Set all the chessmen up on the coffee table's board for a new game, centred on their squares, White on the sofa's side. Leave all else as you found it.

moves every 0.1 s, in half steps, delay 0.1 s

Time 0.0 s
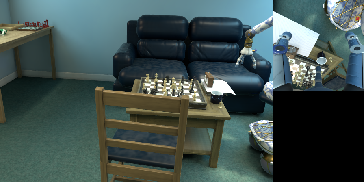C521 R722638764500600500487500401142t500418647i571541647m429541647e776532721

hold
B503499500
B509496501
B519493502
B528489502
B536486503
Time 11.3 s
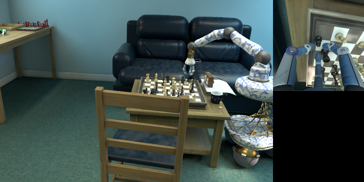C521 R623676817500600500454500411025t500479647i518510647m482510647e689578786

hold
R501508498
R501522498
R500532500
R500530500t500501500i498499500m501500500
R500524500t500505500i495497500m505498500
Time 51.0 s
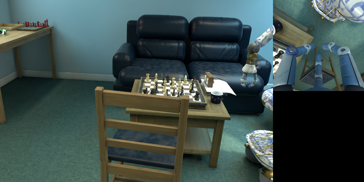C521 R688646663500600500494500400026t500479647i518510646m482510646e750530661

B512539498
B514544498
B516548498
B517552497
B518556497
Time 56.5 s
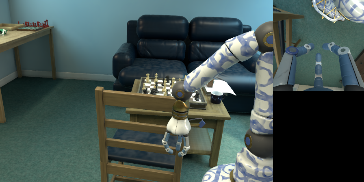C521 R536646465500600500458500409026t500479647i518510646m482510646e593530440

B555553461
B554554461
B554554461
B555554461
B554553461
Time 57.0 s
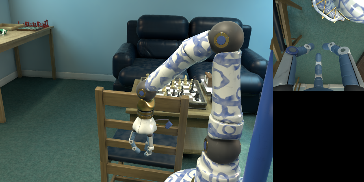C521 R504646465500600500445500416026t500479647i518510646m482510646e556530432

B554553461
B553552462
B552551463
B550549464
B548547466
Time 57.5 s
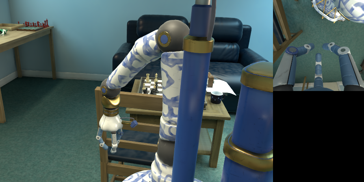C521 R472646470500600500434500425026t500479647i518510646m482510646e519530429

B546545467
B544544468
B542542470
B539539472
B536536474
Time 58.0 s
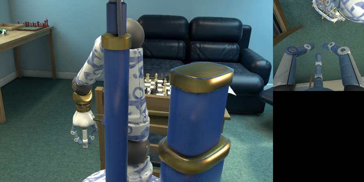C521 R446646477500600500425500434026t500479647i518510646m482510646e488530431

B534534475
B531531478
B527528480
B523524483
B520521485
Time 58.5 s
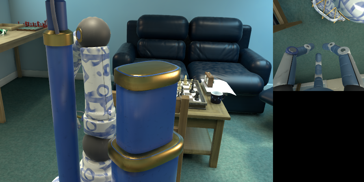C521 R427646484500600500420500440026t500479647i518510646m482510646e465530435

B518518487
B514514490
B510510493
B506506496
B503503497
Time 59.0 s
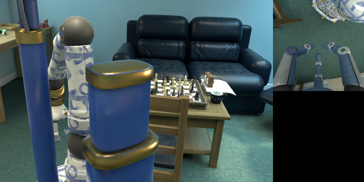C521 R418646488500600500417500444026t500479647i518510646m482510646e454530438

B503504496
B507509489
B513516481
B520523472
B526530464
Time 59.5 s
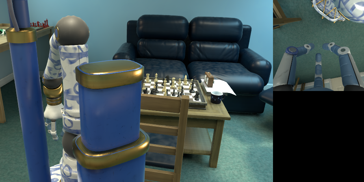C521 R416646491500600500415500447026t500479647i518510646m482510646e450530439

B531535456
B535540450
B539544445
B543548441
B545550437
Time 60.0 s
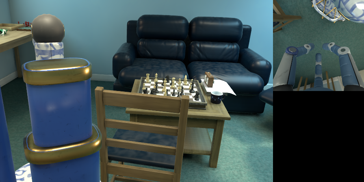C521 R404646503500600500408500461026t500479647i518510646m482510646e429530446

B547552434
B548553434
B548553434
B547552435
B545550437
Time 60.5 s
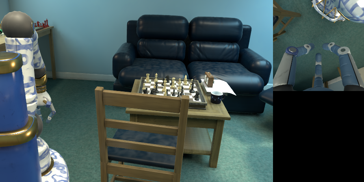C521 R390646523500600500401500484026t500479647i518510646m482510646e401530462

B543548440
B539544445
B535539451
B530534458
B525529464
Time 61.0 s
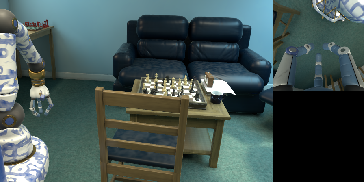C521 R383646543500600500400500506026t500479647i518510646m482510646e380530481

B519523472
B514516480
B508509489
hold
B502502499
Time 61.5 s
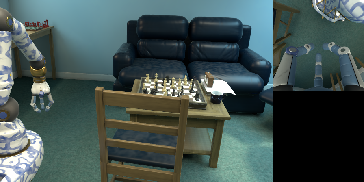C521 R381646553500600500401500515026t500479647i518510646m482510646e373530491

B504504497
B508507495
B511508493
B514510491
B517513488
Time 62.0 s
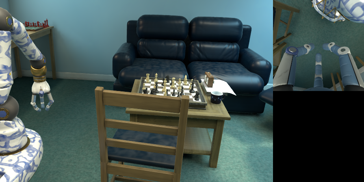C521 R380646556500600500401500516026t500479647i518510646m482510646e371530495

B519515486
B522517485
B525518484
B528520482
B530522479
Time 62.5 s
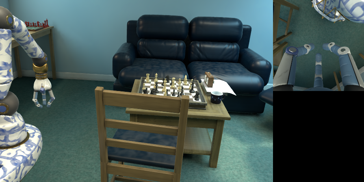C521 R379646567500600500402500521026t500479647i518510646m482510646e367530506

B532525478
B534526477
B537528475
B540529473
B542531472
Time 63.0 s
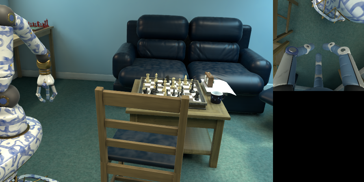C521 R378646586500600500404500529026t500479647i518510646m482510646e360530526

B544532471
B545533469
B547534468
B549535467
B551537466
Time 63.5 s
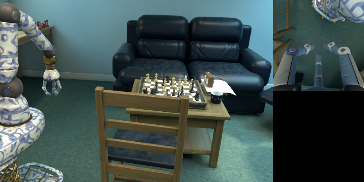C521 R378646610500600500408500540026t500479647i518510646m482510646e355530553

B552538465
B553539465
B554539464
B555540463
B556540462
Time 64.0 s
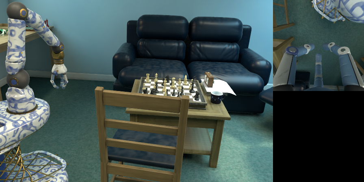C521 R383646638500600500414500551026t500479647i518510646m482510646e352530585

B557541462
B558541462
B558542462
B558542461
B557542461
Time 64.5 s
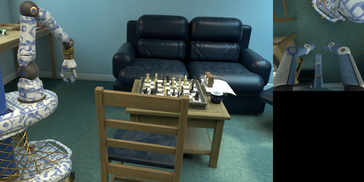C521 R392646669500600500422500563026t500479647i518510646m482510646e354530619

B558541461
B557541462
B557541462
B556541462
B556541462
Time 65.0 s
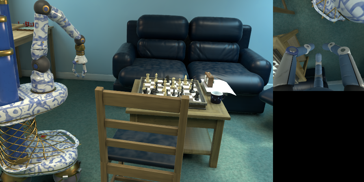C521 R405646697500600500432500573026t500479647i518510646m482510646e360530654

B555540464
B554539464
B553538465
B551537465
B550536467
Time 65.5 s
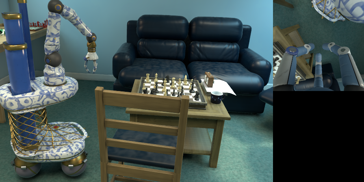C521 R421646722500600500442500582026t500479647i518510646m482510646e371530686

B548535468
B547534469
B545533469
B543532471
B540530473
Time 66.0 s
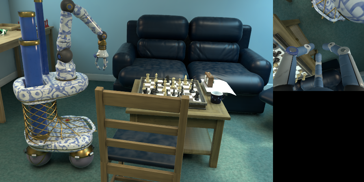C521 R438646743500600500452500588026t500479647i518510646m482510646e384530712

B539528474
B537527475
B534525477
B531524478
B529522480
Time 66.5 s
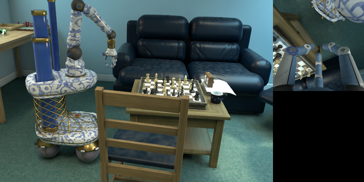C521 R453646757500600500461500592026t500479647i518510646m482510646e396530732

B527520482
B524518484
B521516486
B518514488
B516512489
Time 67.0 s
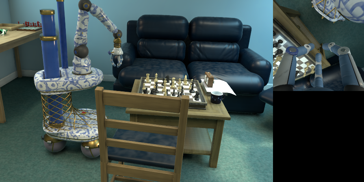C521 R464646766500600500467500594026t500479647i518510646m482510646e406530745

B513510491
B510507493
B507505495
B504503497
hold
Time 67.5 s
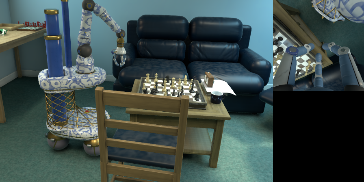C521 R470646770500600500470500595026t500479647i518510646m482510646e411530751

hold
hold
B503503497
B510509490
B519518481
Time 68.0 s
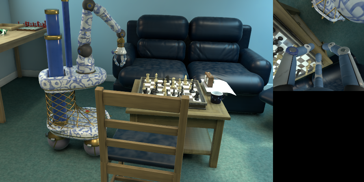C521 R470646771500600500470500596026t500479647i518510646m482510646e411530751

B528526472
B535532464
B541537458
B547541453
B550544451
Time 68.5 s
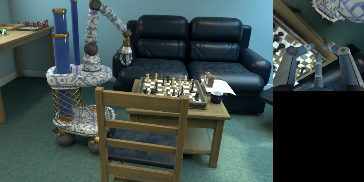C521 R484646779500600500481500598026t500479647i518510646m482510646e423530766

B550545450
B549544451
B546540454
B542536458
B535532464
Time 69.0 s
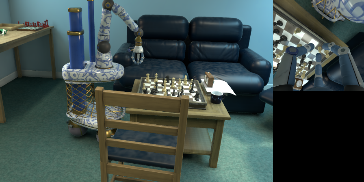C521 R508646789500600500499500600026t500479647i518510646m482510646e446530787

B527526472
B519518481
B510509490
hold
hold
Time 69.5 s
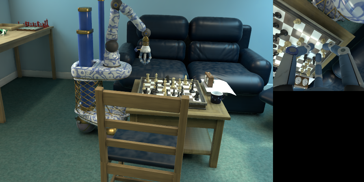C521 R521646793500600500508500600026t500479647i518510646m482510646e459531796

hold
hold
R498512487
R498528470500502500500
R500546447
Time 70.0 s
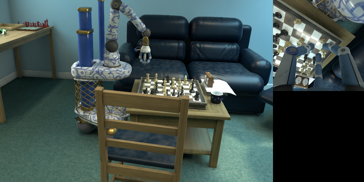C521 R521647792500600500508500600026t500479647i518510646m482510646e459531795

R499560432500504500500
R498566425500506500500
R496570422
R496570422498504499500
R497568427498504499500
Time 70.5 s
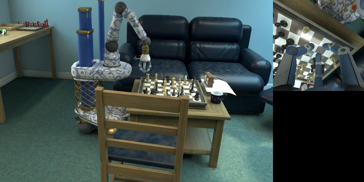C521 R520663774500600501512499599026t500479647i518510646m482510646e469536774

R499560444498504499500
R500548464
R500526483
R499508496
hold
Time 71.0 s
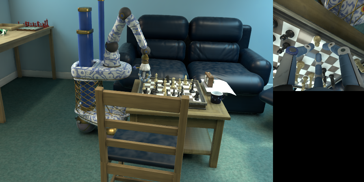C521 R520677761500600501514499599026t500479647i518510646m482510646e477544762

hold
hold
hold
R501514498
R501528496
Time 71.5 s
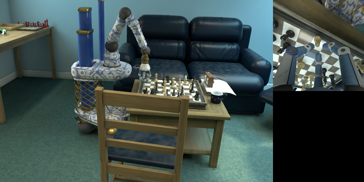C521 R520677761500600500514500599026t500479647i518510646m482510646e478544762

R501532496
R501526498t500503500i498499500m502499500
R500518500t500505500i496498500m504498500
R500510500t500505500
R500504500t500505500i496497500m504498500
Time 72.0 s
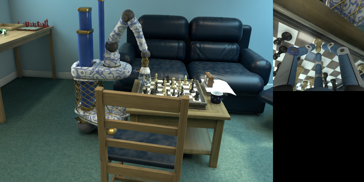C521 R520684761500600500514500599020t500482647i516509647m484509646e483548760

R500502500t500505500i496497500m504497500
Rt500505500i496497500m504497500
Rt500505500i495498500m504497500
Rt500502499i497499499m503499499
Rt500505497i493496496m507496496
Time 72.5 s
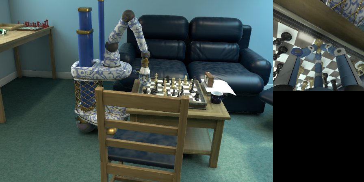C521 R520684761500600500514500599011t500488648i512507648m488507647e484549760

Rt500508495i490494493m510494493
hold
R500496500m509495495
R504484508i491495495
R510470519
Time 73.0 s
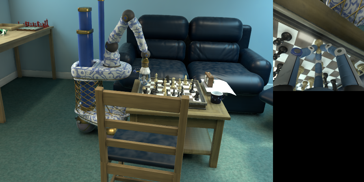C521 R520684761500600500514500599009t500488646i512506646m489507646e484548760

R525468543
R539474569
R548484585
R549490592
R549496592
